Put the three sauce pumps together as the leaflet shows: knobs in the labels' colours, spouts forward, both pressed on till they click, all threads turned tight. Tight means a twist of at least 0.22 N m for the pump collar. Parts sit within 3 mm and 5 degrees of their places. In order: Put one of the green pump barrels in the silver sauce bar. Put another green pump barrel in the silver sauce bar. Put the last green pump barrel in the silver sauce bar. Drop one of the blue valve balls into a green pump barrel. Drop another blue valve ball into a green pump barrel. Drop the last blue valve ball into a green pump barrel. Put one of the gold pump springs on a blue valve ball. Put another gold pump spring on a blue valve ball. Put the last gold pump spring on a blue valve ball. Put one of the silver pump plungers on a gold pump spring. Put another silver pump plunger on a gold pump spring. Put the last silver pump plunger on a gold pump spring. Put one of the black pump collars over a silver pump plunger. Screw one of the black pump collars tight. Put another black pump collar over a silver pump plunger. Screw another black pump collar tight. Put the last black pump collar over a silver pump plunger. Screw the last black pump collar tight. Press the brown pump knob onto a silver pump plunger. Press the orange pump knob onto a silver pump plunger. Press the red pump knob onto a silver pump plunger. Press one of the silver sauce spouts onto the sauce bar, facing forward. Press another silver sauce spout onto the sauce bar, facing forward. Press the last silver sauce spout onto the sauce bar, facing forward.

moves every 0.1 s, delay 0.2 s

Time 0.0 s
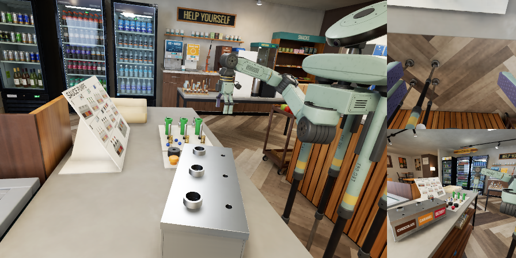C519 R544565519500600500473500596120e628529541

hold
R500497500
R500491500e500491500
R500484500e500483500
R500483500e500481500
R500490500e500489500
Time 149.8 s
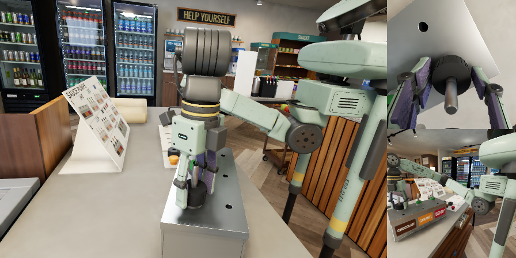C519 R507559337500600500457500409056e513526423

R500500500500443500500e500501500
R500500500500442500500e501499500
R500500500499443500500e500499500
R500500500499443500500e499503499
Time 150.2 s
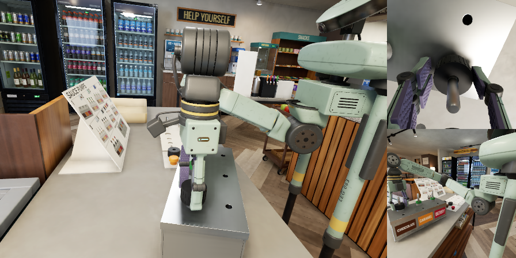C519 R507559337501600500538500408056e513526423

R501500500500443500500
R500500500500447501500e496512495
R500500500499465501500
R500500500500487500500
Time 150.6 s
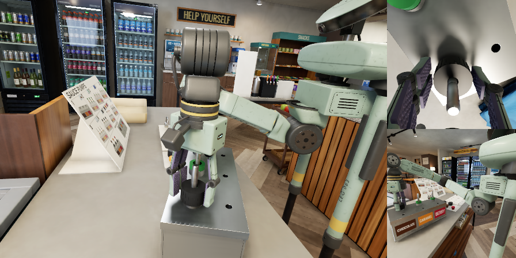C519 R507559337501600500594499465056e512529422

hold
R500500500500500500460
R500500500500500500460
R500500500500500500460
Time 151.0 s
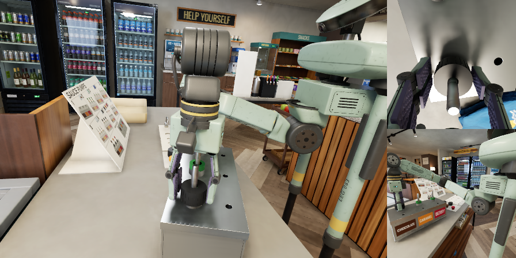C519 R507559337500600500597500476055e512530421

R499500500500501500460
R498500500500501500490
R498500500500500500490
R498500500500500500490
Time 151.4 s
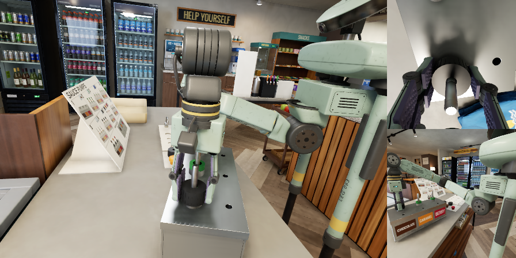C519 R508559337501600500597499476046e512530421

hold
R498500500500505500500
R498500500500524500500e502493503
R498501500500545500500
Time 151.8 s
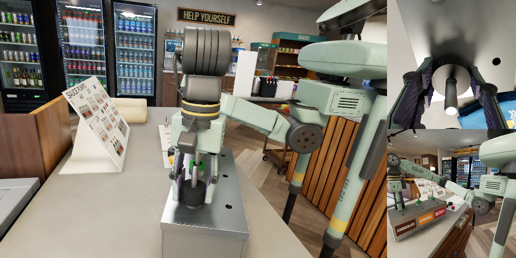C519 R508559337501600500597499474046e512530421

R498501501500555500500e504487504
R498501501501557500500
R498501501501559500500e506484505
R498501501501560500500
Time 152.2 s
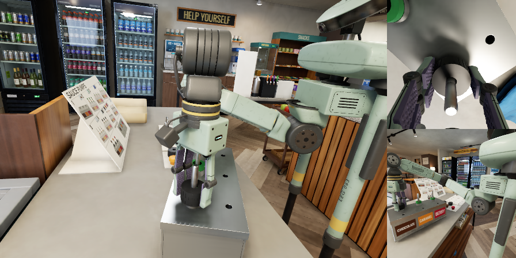C519 R508559337501600499557499418046e513526423

R498501501501559500500e507482504
R498501501501559500500
R498501501501558500500
R498501502501560499500e503495501
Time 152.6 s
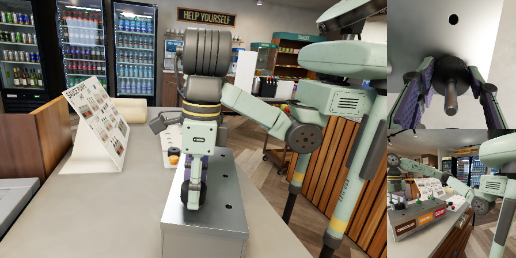C519 R508559336500600499477499403046e516519425

R498501502501558499500
R498501502501558499500e500500499
R498501502501559499500
R498501502501559499500e498504498
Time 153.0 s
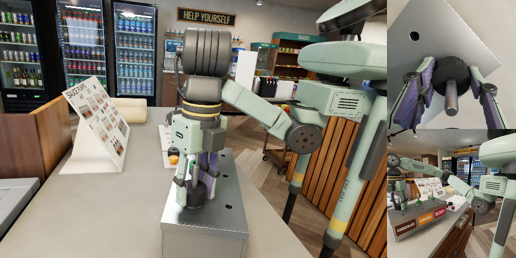C519 R508559336500600499412499452046e517517425

R499501502501559498500
R499501502501559498500e499502499
R499501502501560498500
R499500502501559498500e498504499
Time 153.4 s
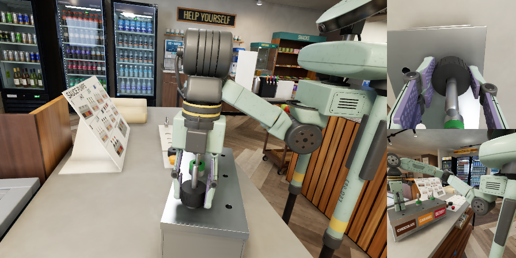C519 R508559336499600499406500533046e517517425

R499500502500558498500
R499500502500558498500e497506500
R499500501500560498500
R499500501500559499500e499502500
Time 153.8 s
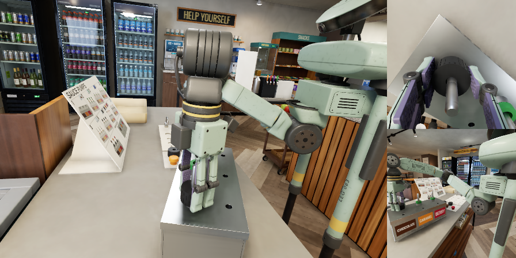C519 R508559337499600500461500592046e517517425

R499500501500559499500
R499500501500559499500e499502502
R499500501500559500500e499502502
R499500501500557500500
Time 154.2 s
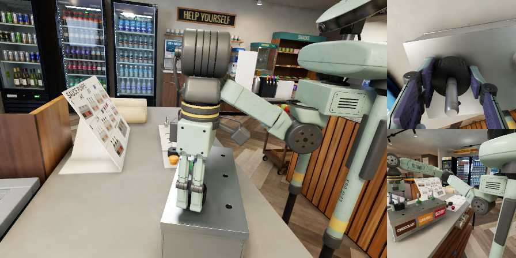C519 R508559337500600500543500590046e517517425

R499500500500559500500
R499500500500555500500e509483503
R499500500500536500500
R498500500500514500500
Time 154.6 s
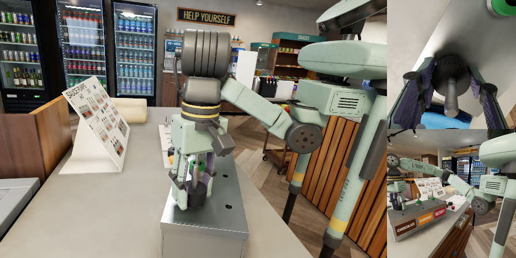C519 R508560337500600500595500531046e519514426

hold
hold
R498500500500500500510
hold
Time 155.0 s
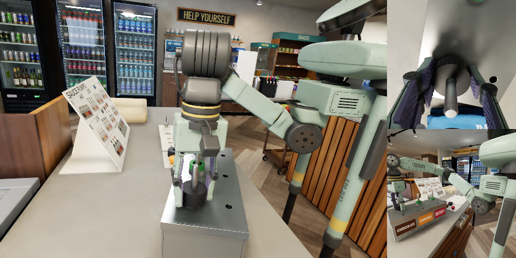C519 R508560337500600500598500519046e519512426

hold
hold
R501500500500488500500
R501500500500466500500
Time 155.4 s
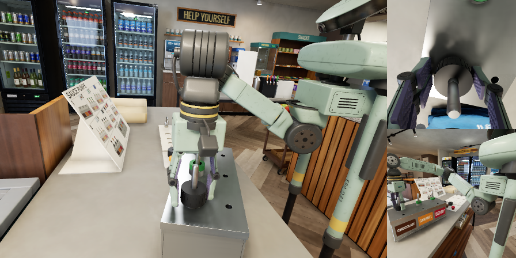C519 R507560337500600500598500519056e519512426

R500500500500449500500e492515498
R500501500500444500500
R500500500500442500500e493516497
R500500500500442500500
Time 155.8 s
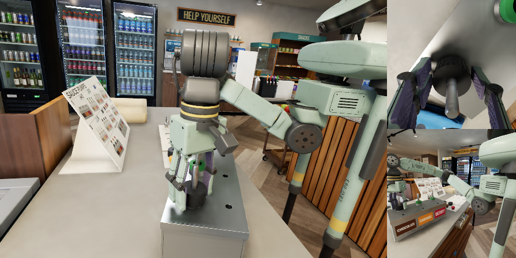C519 R507560337500600500568500573056e516518425

R499500500499442500500e494516497
R500501500499442500500
R500500500500443500500e495514496
R500500500500443501500e499502498
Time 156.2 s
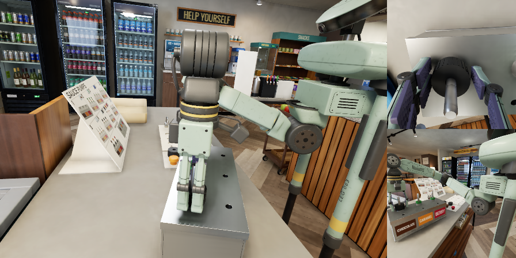C519 R507560337501600499491501600056e513525424

R500500500500442501500e501497501
R500500500500442500500e499503498
R500500500500443500500e500499500
R500501499499443500500e500500500
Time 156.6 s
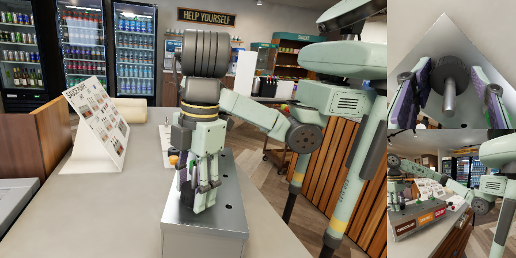C519 R507559337501600500420501560056e513527423

R500499500499442501500e500500500
R500500500500443500500e501498500
R500500500500443500500
R500500500500443500500e500500500
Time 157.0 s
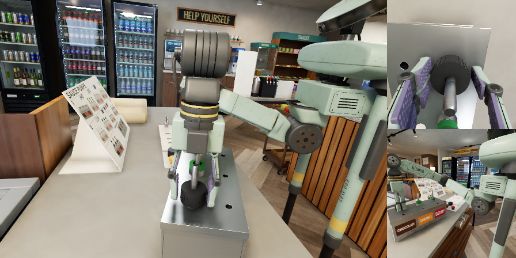C519 R507560337501600500402500481056e513526423

R500501500499443500500e501497502
R500500500499443501500
R500500500499443500500e500500500
R500500500500443500500e501497500
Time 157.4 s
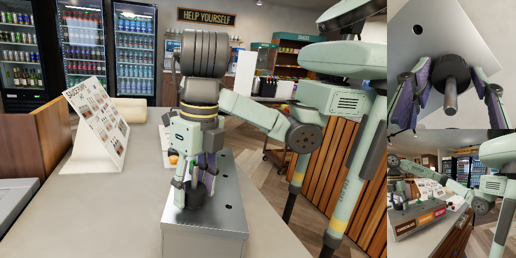C519 R507560337500600500448500415056e513527423

R500499501500443501500e501497501
R501500500499442500500e500500500
R500500499499443500500e499502500
R500500500500442500500e501497501
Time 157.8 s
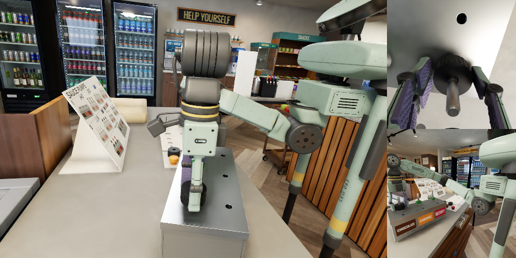C519 R507560337501600500528500404056e513526423

R500500500500443501500e500500499
R499500500499443501500e498507498
R500501500499455500500
R500500500500478500500
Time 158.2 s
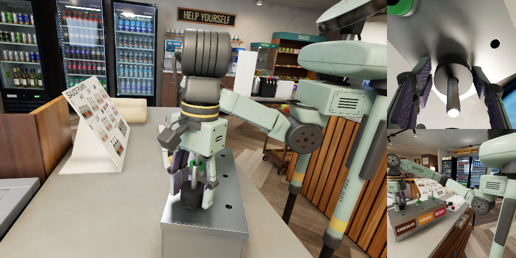C519 R507560337500600499590500457056e513528423

hold
hold
R500500500500500500460
R500500500500500500460
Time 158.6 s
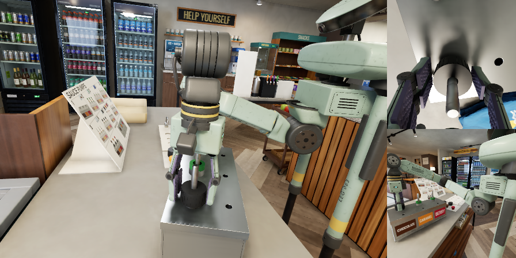C519 R507559337500600500597500475056e512529422

R500500500500500500460
R500500500500500500460
R498501501500500500460
R498501501500500500490
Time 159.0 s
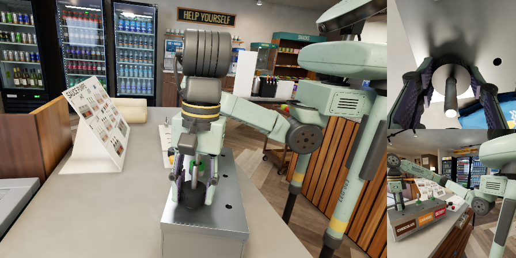C519 R508559337500600500597499476047e512529422

R498501501500501500490
R498501501500501500490
R498501501500513500500e501495502
R498501501501535500500
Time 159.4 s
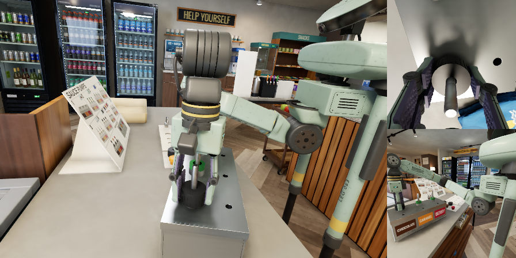C519 R508559337501600499597499476046e512529422

R498501501501551500500e504487504
R498501501501557500500e506484505
R498501501501559500500
R498501501501559500500e507483504
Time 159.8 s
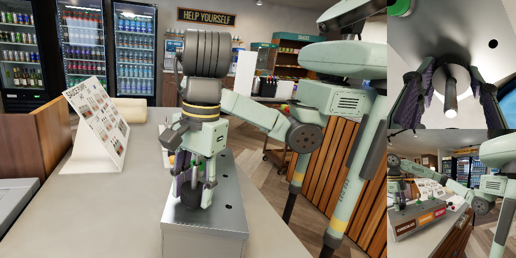C519 R508559337500600499565499424046e514524424

R498501501501558499500
R498501501501558499500e507484504
R498501501501558500500e503495502
R498501502501559500500
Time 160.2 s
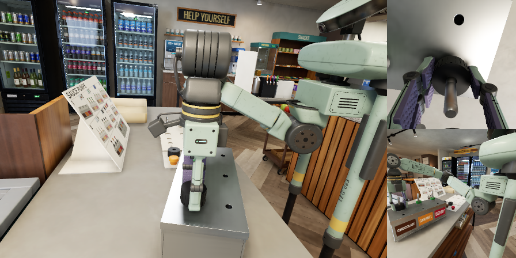C519 R508560337501600499487499401046e516518425

R498501502501559500500e500500500
R498501502501559500500
R498501502501560499500e499502499
R499501502501560499500
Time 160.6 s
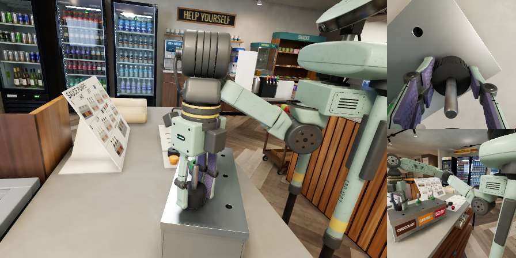C519 R508560336500600499418499443046e517517425

R499501502501558499500e498504498
R499501502501558499500
R499501502501559498500e499501499
R499501502501558498500e499501499
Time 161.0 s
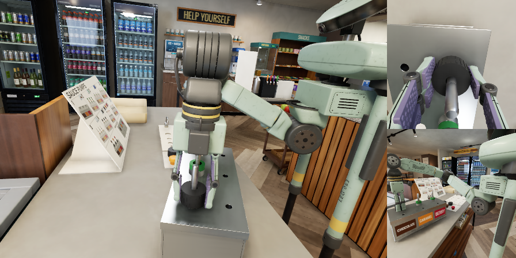C519 R508560337499600499403500523046e517518425

R499501501501559498500e499503499
R499501501500558498500e499503500
R499501501500558499500
R499501501500558499500e499502501
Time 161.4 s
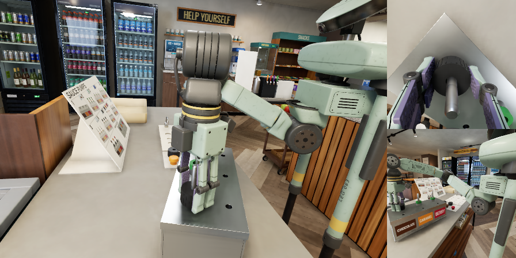C519 R508560337500600500452500588046e517518425

R499501501500558499500
R499501501500558499500e498504501
R499501501500559500500
R499501501500559500500e499502501
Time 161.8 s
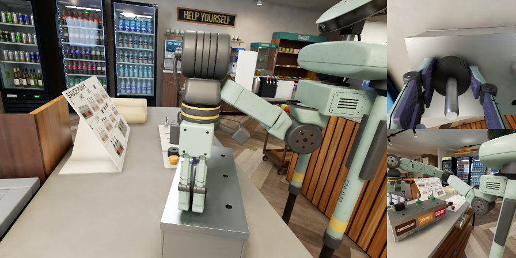C519 R508560337500600500532500595046e517517425

R499501501500559500500
R499501500500558500500
R499501500500547500500
R498501501500525500500
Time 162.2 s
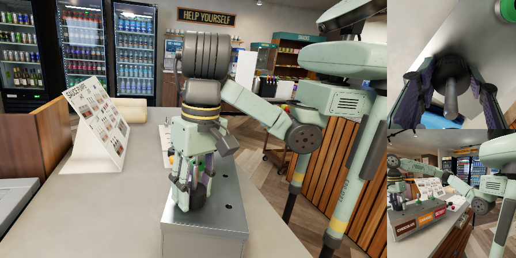C519 R508560337500600500592500540046e518516425

hold
hold
R498501500500500500510
hold
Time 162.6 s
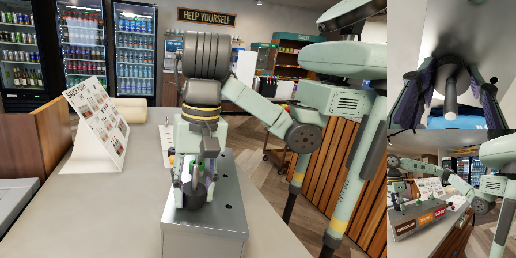C519 R508560337500600500598500519046e518514426

hold
hold
R501499500500497500500
R501500500500478500500
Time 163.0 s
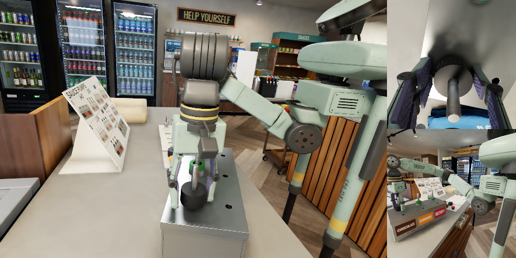C519 R507560337500600500598500519056e518514426

R500500500500458500500
R500500500500448500500e492516497
R500500500500446500500
R500500500500445500500e494514497
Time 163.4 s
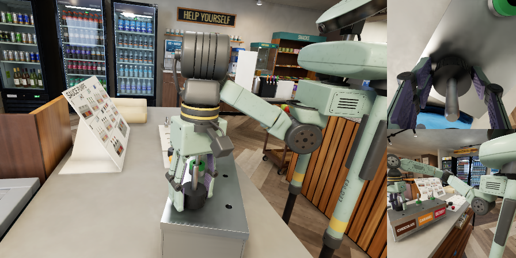C519 R507560337500600500577500564056e516519425

R500501500500445500500
R500500500500445500500
R500500500500445500500e496513496
R500500500500445500500e501499500
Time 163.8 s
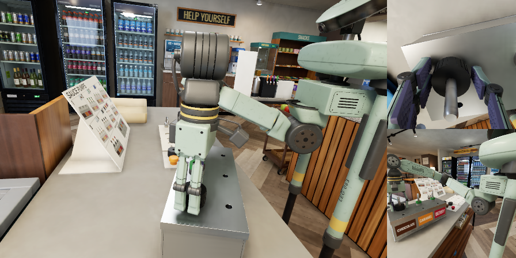C519 R507560337501600500508500600056e513526423

R500500500499446501500e501497501
R500500500499445501500
R500500500500445500500e500500500
R500501500500446500500e501496500
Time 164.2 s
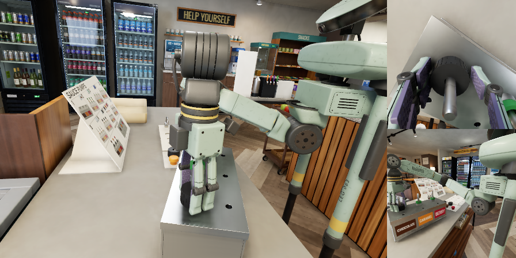C519 R507560337500600499434501575056e512528423

R500499500500445500500e500499500
R500500500500445500500e501498500
R500500500500445500500
R500500500499446501500e500499501
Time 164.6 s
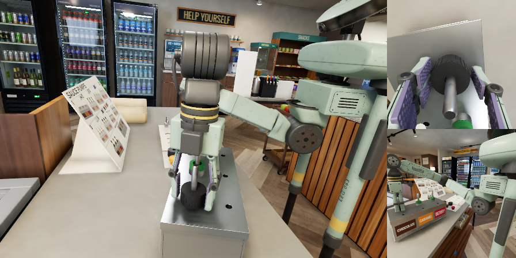C519 R507560337501600500400501505056e513527423

R500500500499446500500e501496502
R500500500500445500500
R500500500500449500500e501498500
R499501499499467500500e503491503
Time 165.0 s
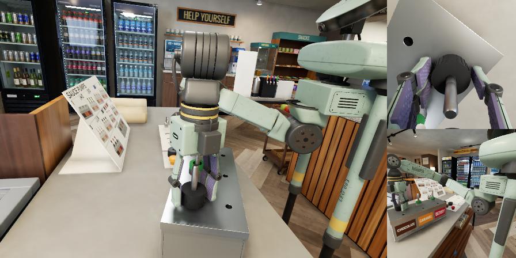C519 R508560337501600500425500433056e513527423

R500499501500487501500
hold
R500500500500500500460
R500500499500501500460
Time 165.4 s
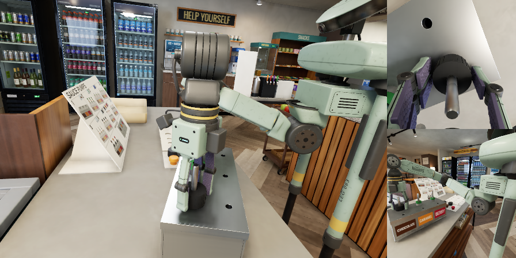C519 R507560337500600500449500414056e514525424

R500500500500500500460
R500500500500500500460
R500500500500500499490
R500500500500500500490
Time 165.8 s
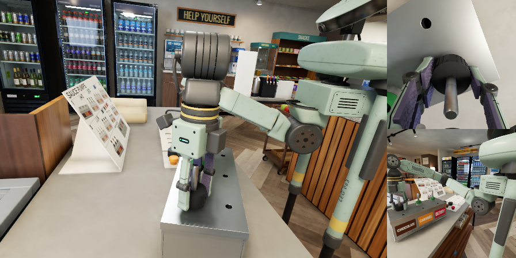C519 R507560337500600500448500414047e513525423

R500500500500500500490
hold
R500500500500504500500
R500500500500522500500
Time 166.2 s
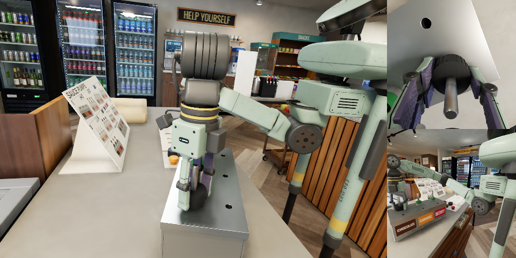C519 R507560337500600500448500414046e513525423

R500500500500542500500e504489504
R500500500500553500500
R500500500500555500500e507483504
R500500500500555499500
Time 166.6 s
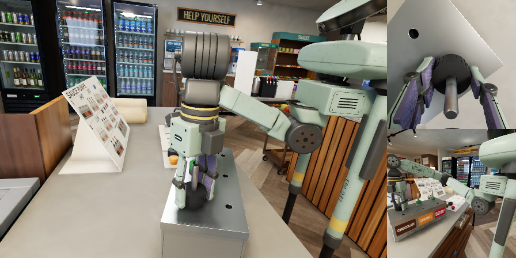C519 R507560337500600500413500450046e515522425

R499500500500555499500e503494501
R499500499500555499500
R499500499500556499500e499503498
R498500499500555499500
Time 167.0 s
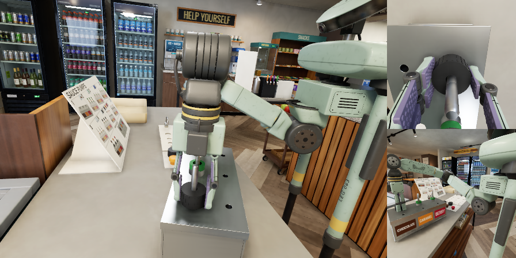C519 R508560337500600500404500527046e517517425

R498500499500554499500e499502499
R498500499500555500500e499502500
R497500500500555500500
R497500500500556500500e499501501
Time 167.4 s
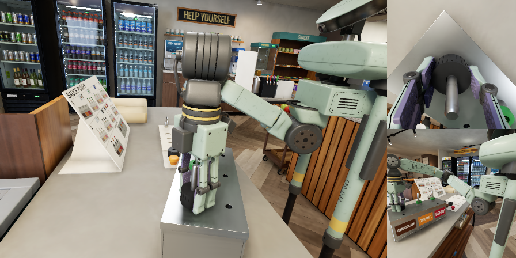C519 R508560337501600500452500588046e516518425

R497500500500555501500
R497500501500556501500e499502501
R497500501500553501500
R497500501501541500500
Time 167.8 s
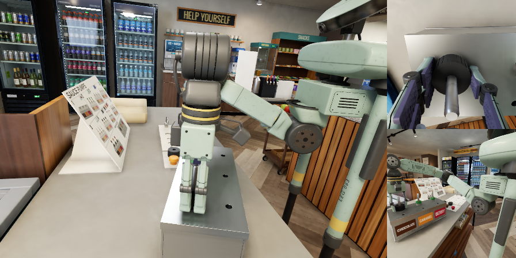C519 R508561337501600499530500595046e516518425

R497500501501528500500e499502499
R497500502501521500500e496508499
R497500502501518500500
R497500502501512500500
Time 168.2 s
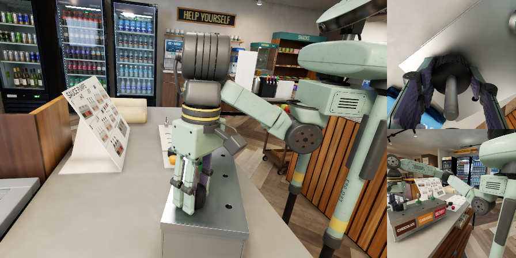C519 R508561336501600499569500572046e516519425

hold
hold
R498500502501502501510
hold
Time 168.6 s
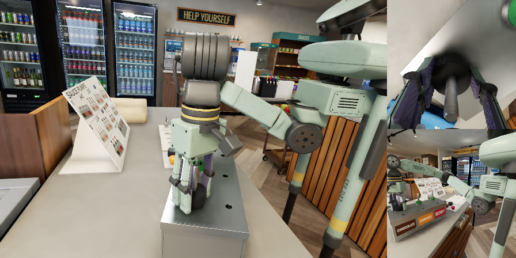C519 R508561336501600499576500565046e516519425

hold
R499500500
hold
hold
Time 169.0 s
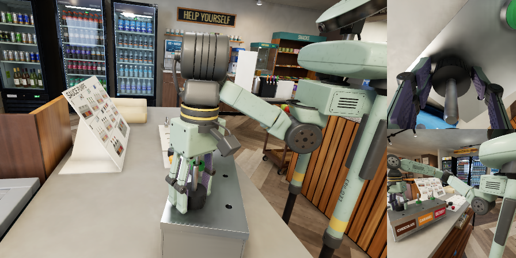C519 R507561337500600500577500564056e516518425

hold
R500487501
R498475502
R492473509500497500500
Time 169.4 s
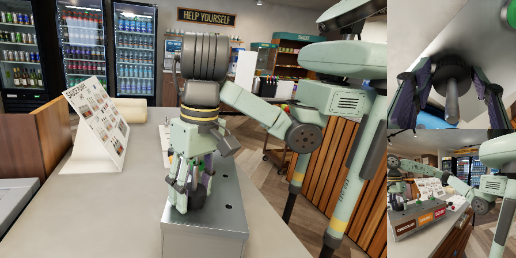C519 R507559337500600500577500564056e516518425

R485480517500493500500
R479488524500488500500
R478493528500484500500
R479496531500482500500
